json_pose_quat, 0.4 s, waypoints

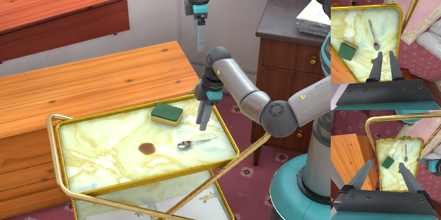R 408 -218 895, 0 0 -100, 0 100 0, 80. L 435 -10 736, 22 5 -97, -19 98 1, 20. Camera 656 1168 1847, -7 -75 -66, -99 13 -3
{"right": {"position": [0.408, -0.218, 0.895], "rotation": [0.000, -0.001, -1.000, 0.000], "gripper": 0.080}, "left": {"position": [0.435, -0.010, 0.736], "rotation": [0.112, -0.096, 0.989, 0.017], "gripper": 0.020}}

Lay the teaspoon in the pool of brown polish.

{"left": {"position": [0.428, -0.064, 0.705], "rotation": [0.155, -0.132, 0.979, 0.017]}}
